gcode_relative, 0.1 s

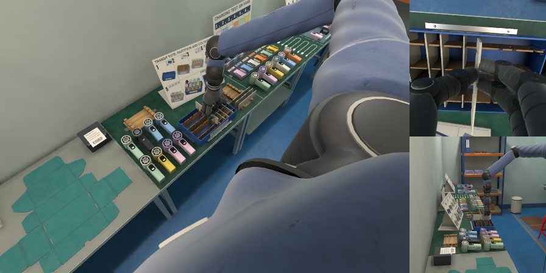R 602 -515 932, 1 2 -100, -10 99 2, 0, tips 0 -10 176, 15 9 177, -15 9 178. Base. Camera 110 -56 1721, 43 -35 -83, -64 -77 0

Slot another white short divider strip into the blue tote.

G91 G1 X-0.3 Y0.4 Z-0.8 A0.6 B-0.1 C0.3 S0.0
